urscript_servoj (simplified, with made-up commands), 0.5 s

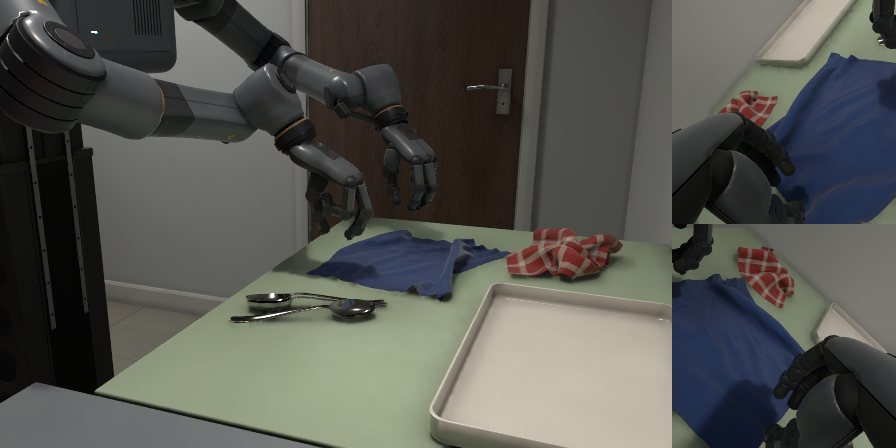R joints 47 36 -84 114 14 -79 91, 463 29 77, -3 0 -100, 99 10 -3, 25, tips 17 29 122, 26 71 124, 6 71 123, -13 40 66. L joints 8 63 -35 117 43 -48 23, 512 245 77, -4 -1 -100, -90 43 3, 26, tips 17 -27 123, 26 -69 124, 6 -70 124, -13 -40 66. Torso joints 725. Base. Camera 803 -838 333, -35 90 -26, 93 37 0
right: servoj([0.8278, 0.6227, -1.4600, 1.9912, 0.2436, -1.3839, 1.5905])
right: rq_move(187)
right: set_thumb([0.017, 0.029, 0.122])
right: set_index([0.026, 0.071, 0.124])
right: set_middle([0.006, 0.071, 0.123])
right: set_ring([-0.013, 0.040, 0.066])
left: servoj([0.1472, 1.1059, -0.6097, 2.0491, 0.7495, -0.8407, 0.3994])
left: rq_move(187)
left: set_thumb([0.017, -0.027, 0.123])
left: set_index([0.026, -0.069, 0.124])
left: set_middle([0.006, -0.070, 0.124])
left: set_ring([-0.013, -0.040, 0.066])
set_torso([0.725])
set_base([0.000, 0.000, 0.0000])

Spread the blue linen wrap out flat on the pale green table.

right: servoj([0.8022, 0.5684, -1.4961, 1.9582, 0.1543, -1.4351, 1.6639])
right: rq_move(155)
right: set_thumb([0.017, 0.020, 0.124])
right: set_index([0.026, 0.074, 0.125])
right: set_middle([0.006, 0.074, 0.125])
right: set_ring([-0.013, 0.040, 0.067])
left: servoj([0.1073, 1.0819, -0.6142, 2.0420, 0.6653, -0.7905, 0.4130])
left: rq_move(170)
left: set_thumb([0.017, -0.022, 0.124])
left: set_index([0.026, -0.071, 0.125])
left: set_middle([0.006, -0.071, 0.125])
set_base([0.000, 0.000, -0.0003])
